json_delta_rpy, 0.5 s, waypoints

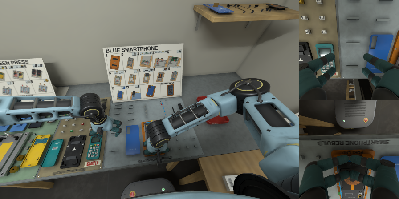R 291 -63 17, 5 -2 -100, 2 100 -2, 2, tips 19 -8 110, 19 10 110, -19 7 109, -19 -6 108. L 380 157 75, 0 0 -100, -1 -100 0, 60, tips 19 38 120, 19 -38 120, -19 -38 120, -19 38 120. Base. Head -8 50. Camera 130 -10 600, 64 -8 -77, -13 -99 0

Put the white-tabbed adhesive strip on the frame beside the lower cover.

{"right": {"grip": 0.13, "thumb": {"thumb_x": 0.0, "thumb_y": -7.0, "thumb_z": -0.2}, "index": {"index_x": 0.0, "index_y": 4.9, "index_z": -0.9}, "middle": {"middle_x": 0.0, "middle_y": 7.1, "middle_z": 0.1}, "ring": {"ring_x": 0.0, "ring_y": -8.1, "ring_z": 0.3}}, "left": {"position": {"x": 0.0, "y": 0.2, "z": 0.0}, "rotation": {"roll": 0.1, "pitch": 0.0, "yaw": 0.0}, "thumb": {"thumb_x": 0.0, "thumb_y": -0.4, "thumb_z": -0.4}, "index": {"index_x": 0.0, "index_y": 0.0, "index_z": 0.1}, "middle": {"middle_x": 0.0, "middle_y": 0.0, "middle_z": 0.1}, "ring": {"ring_x": 0.0, "ring_y": 0.5, "ring_z": -0.2}}, "base": {"forward": 0.1, "left": 0.0, "turn_left": 0.0}}
